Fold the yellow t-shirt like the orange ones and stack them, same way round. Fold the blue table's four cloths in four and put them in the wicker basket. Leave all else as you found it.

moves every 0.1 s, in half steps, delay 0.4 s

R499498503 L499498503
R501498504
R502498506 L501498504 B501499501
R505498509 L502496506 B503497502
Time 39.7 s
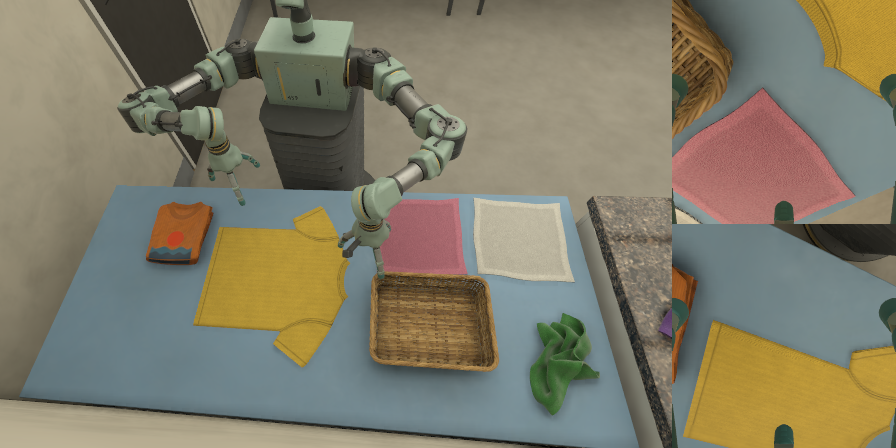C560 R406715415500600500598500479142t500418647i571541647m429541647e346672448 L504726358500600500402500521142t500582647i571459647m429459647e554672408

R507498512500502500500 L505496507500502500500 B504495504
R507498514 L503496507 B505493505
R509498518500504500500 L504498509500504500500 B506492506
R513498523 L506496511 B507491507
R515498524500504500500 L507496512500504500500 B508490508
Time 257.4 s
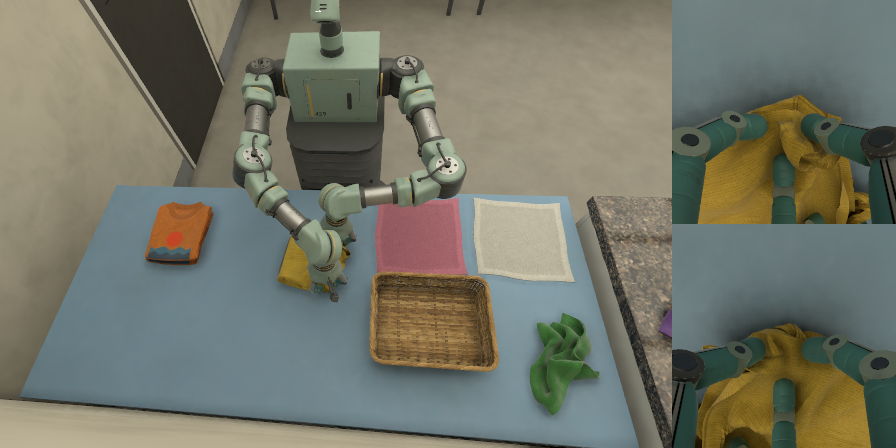C560 R471749343492600501403492523033t500475646i522512647m479512646e432676397 L479749375490599501599510488032t500524647i521488647m479488647e554685388

R502510506 L501510502
R501510504 L501510502
R501510504 L501510502
L499506503
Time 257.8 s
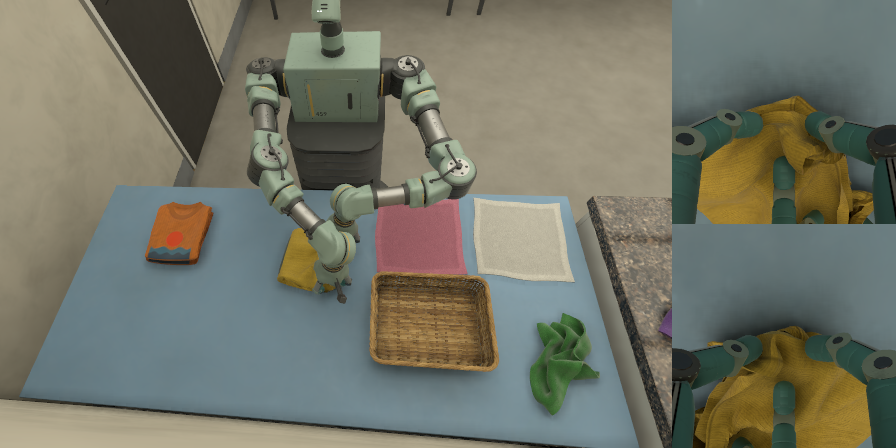C560 R473749343483599501404483523037t500473646i523513647m477513647e441676397 L480749375482598501598519488037t500527647i523487647m477487647e559688390

hold
hold
hold
hold
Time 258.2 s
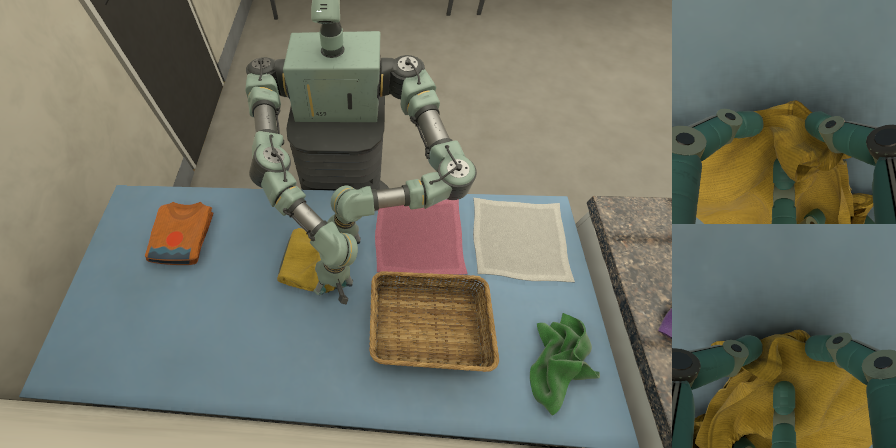C560 R474751343483599501404483523037t500473646i523513647m477513647e442678397 L481751375482598501597519488037t500527647i523487647m477487647e560689390

L498498501
R498502505 L498502501
R498504505 L498506501
R498506505 L499508503
R497506503 L499510503
R497506503 L499510503
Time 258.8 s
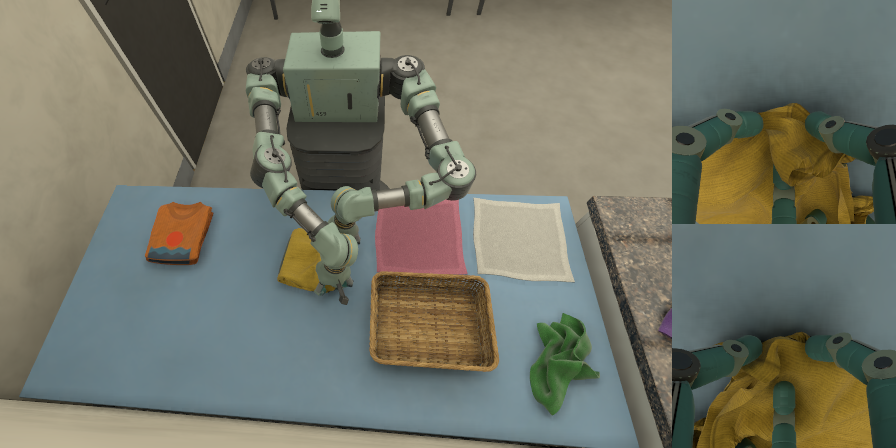C560 R474752343483599501404483523037t500473646i523513647m477513647e442678397 L481752375482598501598518488037t500527647i523487647m477487647e560690390

R500506504 L499510503
R500504504 L501512502m499499499
L499510503
R497504503 L499508503t500502501
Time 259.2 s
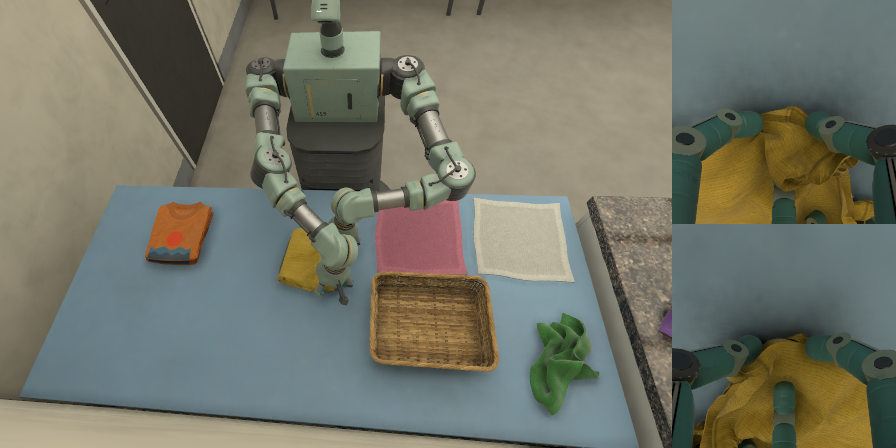C560 R474753343483599501404483523037t500473646i523513647m477514647e442679397 L480753375481598501597519488037t500526647i523487647m477487647e560691390

Rm498499501 Lm499500500
hold
Lt500503502m499501501
Rt500500501 Lt500504502
R499504503i500500499m497499501
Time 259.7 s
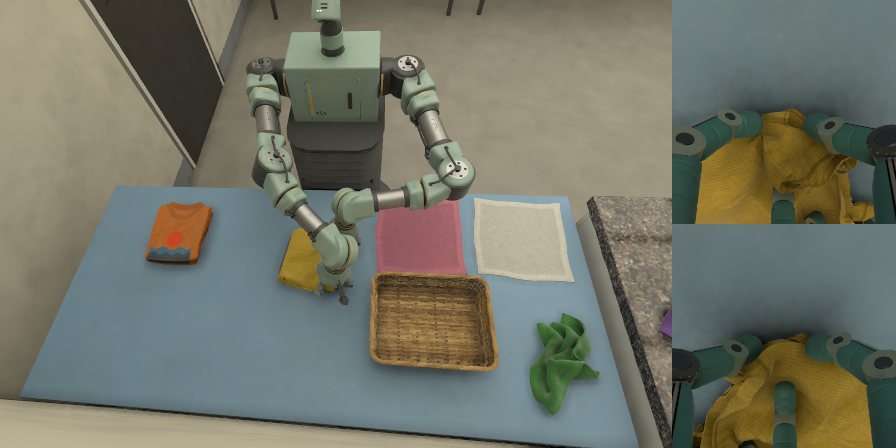C560 R474753343483598501404483523037t500473646i523513647m478514646e442679397 L481753375482598501598518488036t500525646i523487647m477486646e560691390

hold
Lt500505502m498501501
hold
Rt500502500m499498501 Lt500502502i498501500m500502501
Rt500505500i497498501m503497501 Lt500497501i495503500m504503500
Rt500505500m504497500 Lt500496501m505503500
R497506503t500505500m504497500 L499506503t500495500i495503500m505503500
Rt500506500i495497500m500499500 Lt500495500i495503500m505503500
Rt500506500i495497500 L499506503t500495500i494503499m505503499
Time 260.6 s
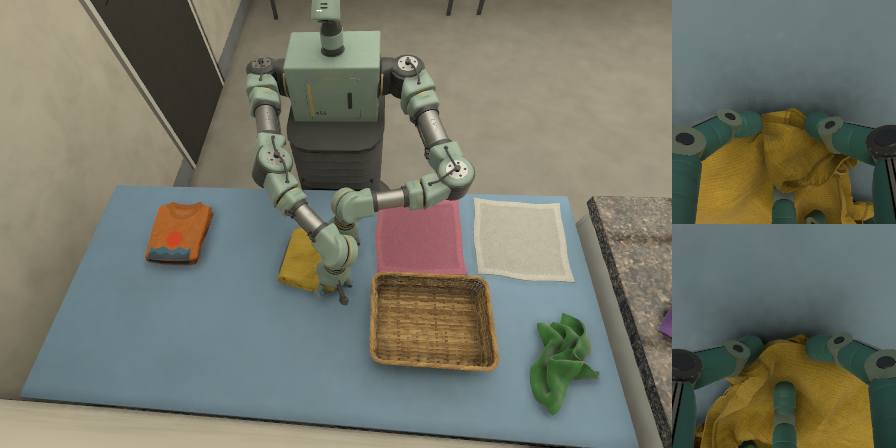C560 R474753343483599501404483523037t500474647i523513646m477514646e443680397 L481753375482598501598518488036t500526646i523487647m477487647e559691390

Rt500506499i494497499 Lt500495500i494503499m501501499
R497504503t500506499i494496499 L500508504t500495500i494503499
Rt500506499i494496499m499499500 Lt500495500i495503500
Rt500506499 L500506504502500499500t500495500i495503500
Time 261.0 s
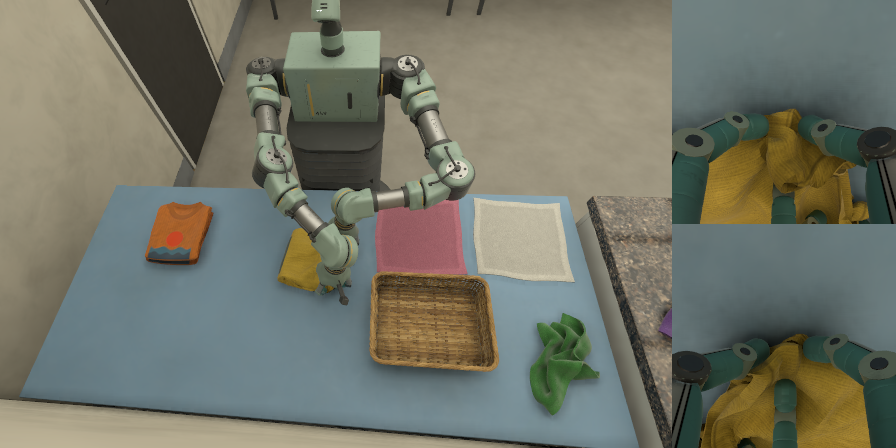C560 R474753343483599501404483523030t500480647i521512647m480513647e443680397 L481753375482598501597518488027t500520647i518490647m480488647e560691390

Rt500506499i494496499 Lt500495500i494503499m500501500
Rt500506500i494496499 Lt500494500i493504499
R499506503t500506500i494496499m499500501 L499508503t500493499
Rt500503499i495497498m501498500 Lt500496499i496503498m502502500
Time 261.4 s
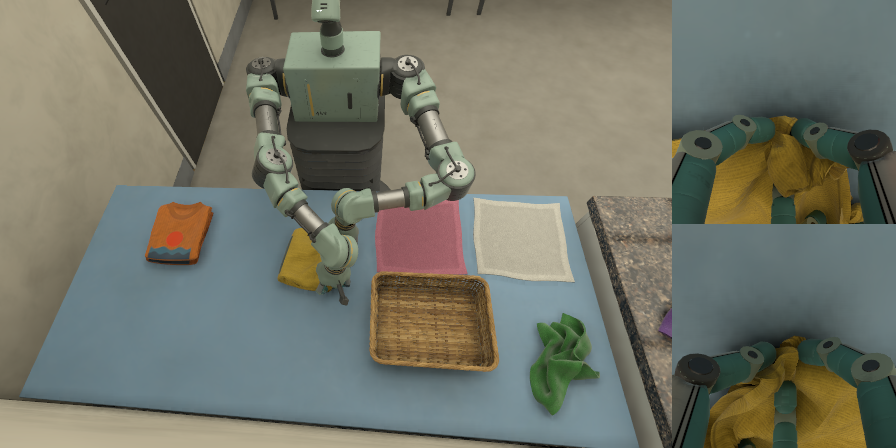C560 R474753343483598501404483523023t500485647i517510647m479513646e443680397 L481754375481598501597519488020t500515647i514492647m480488647e560691390

Rt500516491i479487487m518488492 L499508503t500484491i480513486m519511491
R497504503t500527481i466479472m532480479 Lt500473482i468521472m532519479
R497504503t500531477i462477464m536478472 Lt500468476i462524462m538523470
R497504503t500528479i465477466m530482476 Li464524464m532519474
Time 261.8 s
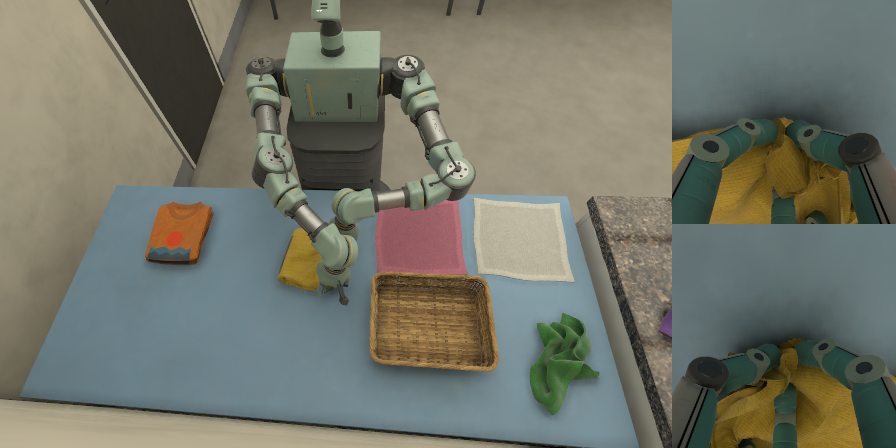C560 R474753343483598501404483523020t500489648i514509648m478514646e443680397 L481754375481598501597519488016t500511648i511492648m479487647e560691390

Lt500471478
R497504503 L500506504m530518475
L500508504
R497506503
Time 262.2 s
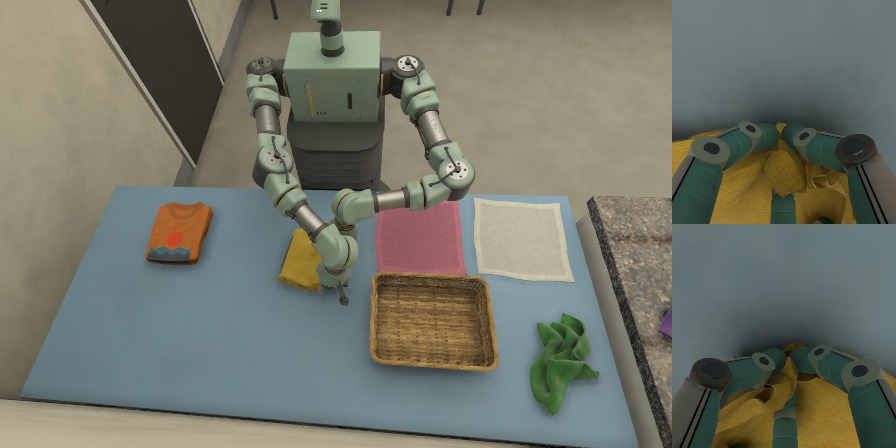C560 R474754343483598501404483523006t500494645i508508646m487509643e443680397 L480754375481598501597519487006t500507646i508492646m487492643e560692390

hold
L501508504
hold
hold
R497506503
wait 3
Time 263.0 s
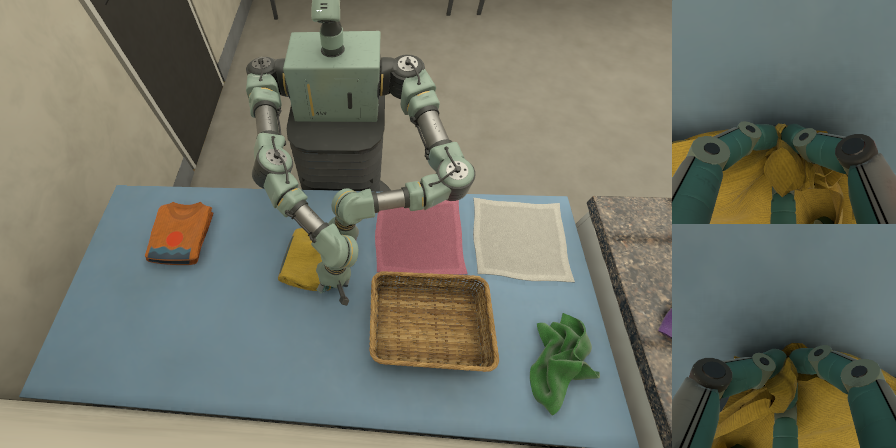C560 R474754343483599501404483523006t500494645i508508645m487509643e443680397 L480754375481598501597519487005t500507645i507492646m488492643e560692390

hold
hold
R497504503
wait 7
R497496503 L500500504
R497488503499500498500 L500492504500500496500
R495478504500500494500 L500480504502500493500
R494468502499498492500 L498470507501500491500
R493458503499498492500 L498460507501500491500
R491452505499498492500 L496454508499500492500
R489450506499498492500i467477467 L494452507499502492500
R487450505499500492500 L491452505499502492500
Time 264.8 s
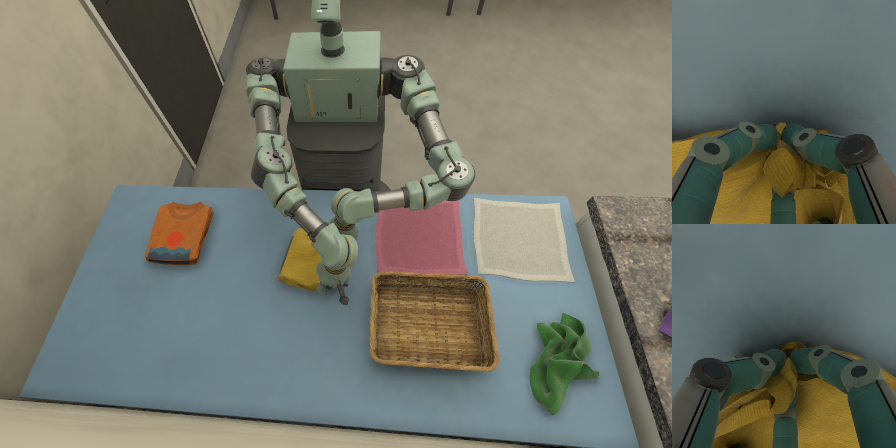C560 R474753343483599501404483523006t500494645i508508645m488509643e442679397 L481754375481598501597519487005t500507645i507492646m488492643e559691390

R484454504501500491500 L487454505501502491500
R481458505501500491500 L482458504
R481464505499498492500 L482464504500500494500
R483468506500498494500 L482470504
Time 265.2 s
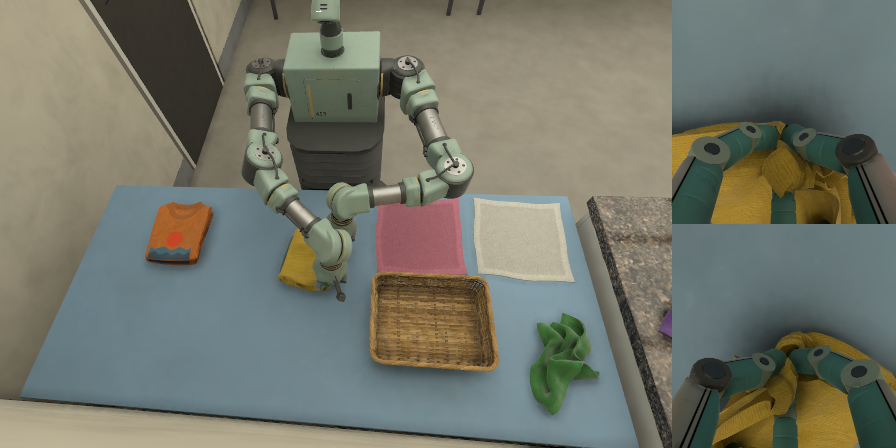C560 R473747343488599501403488522005t500494645i508508645m488509643e436674397 L480747375486599501598514487005t500507645i507492646m488493643e557685389

R489478504 L489480504499500496500
R493488505499500498500 L495488504
R497494503
hold
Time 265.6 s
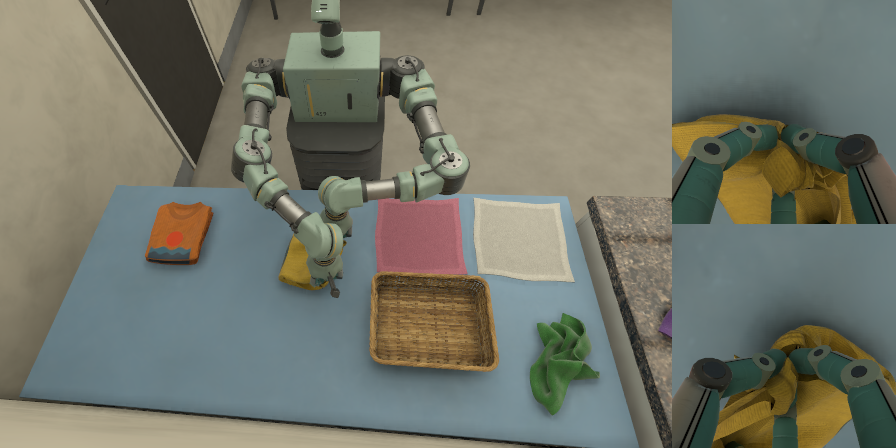C560 R471740344493600501403493521005t500494645i508508645m488509643e431670397 L478741376490600502599510486005t500507645i507492646m488493643e553680388

hold
hold
hold
hold
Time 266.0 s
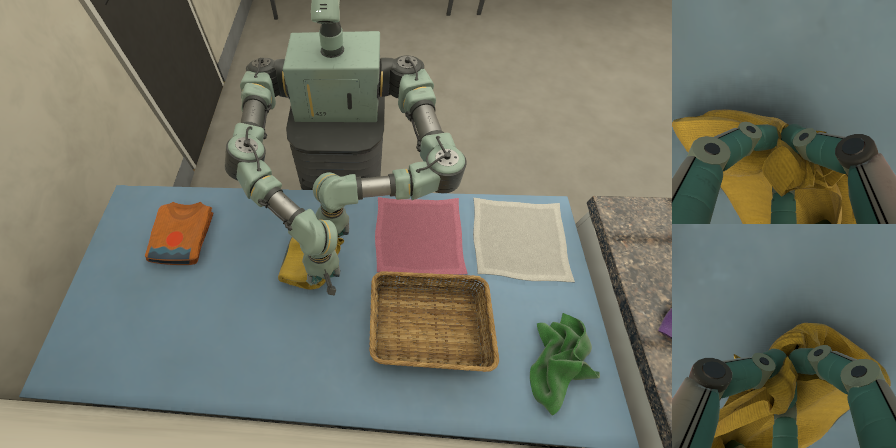C560 R470738344495600500402495521005t500494645i508508645m488509643e428668397 L477738376492600501599508486005t500507645i507492646m488493643e551678388

R494490502 L495490504
R491482504 L491482504501502497500
R487474505499498498500 L486472503
R483470506500498496500 L482468504500502496500
R481466507 L480464503498502494500
R479464508500498496500 L478462504498502494500
R478460508 L476458505498502494500
